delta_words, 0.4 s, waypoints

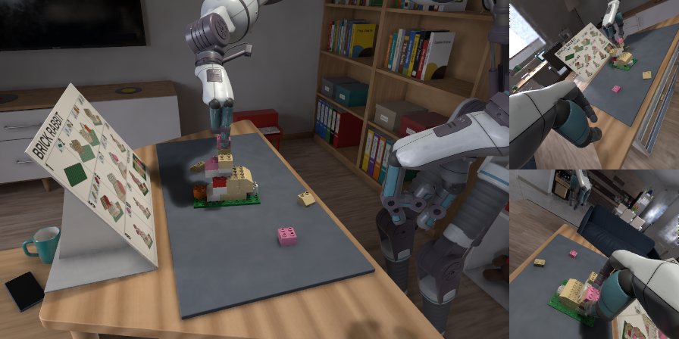R -73 316 762, 2 100 -3, 12 -3 -99, 14, tips 22 32 153, 23 78 155, 9 56 78. L 233 292 413, 0 100 0, 97 0 -23, 4, tips 22 -40 153, 24 -75 155, 9 -54 93. Camera 471, 0 47 88, 100 -1 0

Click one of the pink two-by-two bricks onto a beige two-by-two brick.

R down 8 near 2 tipaway 0 close 14t503522494i503480493m500500500 L right 0 close 1t500500500i500500500m500500500
